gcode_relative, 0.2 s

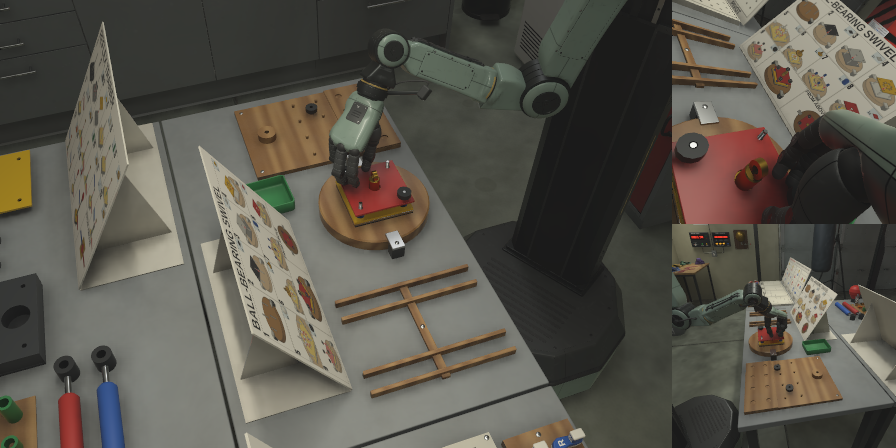R 490 -277 77, 1 0 -100, 100 9 1, 32, tips 20 31 149, 30 81 150, 8 83 150, -13 48 80. Base. Camera 1275 382 1071, -49 -45 -75, -67 75 -2

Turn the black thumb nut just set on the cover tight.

G91 G1 X-1.1 Y-31.1 Z-0.3 A0.0 B0.0 C0.0 S31.7
M100 (thumb) -1.2 -1.0 -0.1
M100 (base) 0.2 0.0 0.1
